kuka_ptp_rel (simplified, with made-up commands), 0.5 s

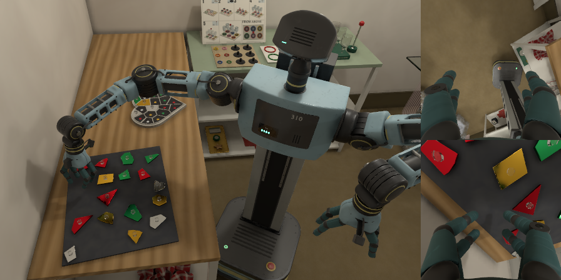R joints 56 84 -64 70 -86 72 69, 445 -610 78, 18 2 -98, -8 100 1, 40, tips 19 -28 131, 19 28 131, -19 28 131, -19 -28 131. L joints -22 130 37 114 -53 83 -48, 406 245 285, 0 0 -100, 0 -100 0, 112, tips 19 66 131, 19 -66 131, -19 -66 131, -19 66 131. Torso joints 672. Base. Camera 919 79 995, -66 -27 -70, -41 91 4

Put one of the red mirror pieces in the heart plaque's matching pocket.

R: PTP_REL {A1 9.71, A2 -23.09, A3 -3.41, A4 -22.41, A5 -5.11, A6 1.07, A7 -14.01}
R: GRIP(40.7)
L: PTP_REL {A1 0.27, A2 -0.11, A3 0.02, A4 0.23, A5 0.04, A6 0.11, A7 0.15}
